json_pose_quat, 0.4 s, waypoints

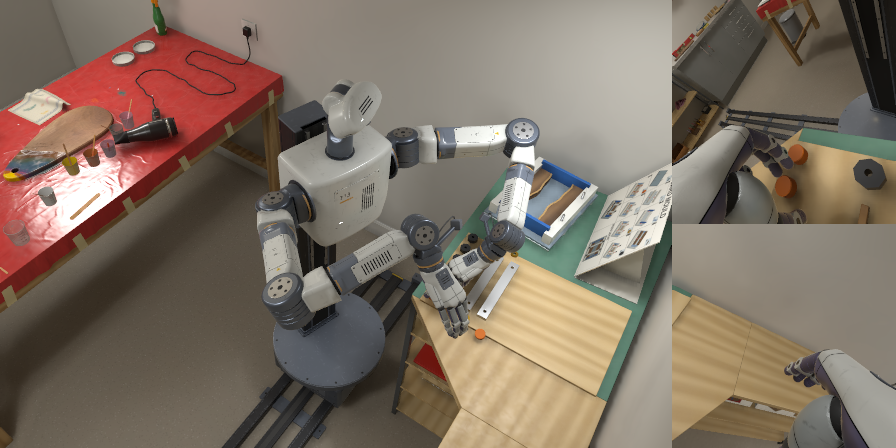R 551 -73 1160, 0 0 -100, 100 0 0, 96, tips 15 -12 123, 21 106 124, 4 106 125, -13 107 122, -28 104 102. L 405 171 918, -1 1 -100, 41 91 1, 42, tips 15 -18 125, 24 -76 126, 6 -75 125, -10 -40 66, -21 -40 59. Base. Camera 994 -742 2296, -53 41 -74, 61 80 1
{"right": {"position": [0.551, -0.073, 1.160], "rotation": [0.000, 0.707, 0.707, -0.001], "gripper": 0.096, "thumb": [0.015, -0.012, 0.123], "index": [0.021, 0.106, 0.124], "middle": [0.004, 0.106, 0.125], "ring": [-0.013, 0.107, 0.122], "little": [-0.028, 0.104, 0.102]}, "left": {"position": [0.405, 0.171, 0.918], "rotation": [0.005, -0.210, -0.978, -0.005], "gripper": 0.042, "thumb": [0.015, -0.018, 0.125], "index": [0.024, -0.076, 0.126], "middle": [0.006, -0.075, 0.125], "ring": [-0.010, -0.040, 0.066], "little": [-0.021, -0.040, 0.059]}, "base": [0.000, 0.000, 0.000]}

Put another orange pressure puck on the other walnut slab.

{"right": {"rotation": [0.000, 0.707, 0.707, 0.000]}, "left": {"position": [0.419, 0.130, 0.904], "rotation": [0.002, -0.241, -0.970, 0.000], "gripper": 0.043, "ring": [-0.010, -0.040, 0.065]}, "base": [0.000, 0.001, 0.000]}
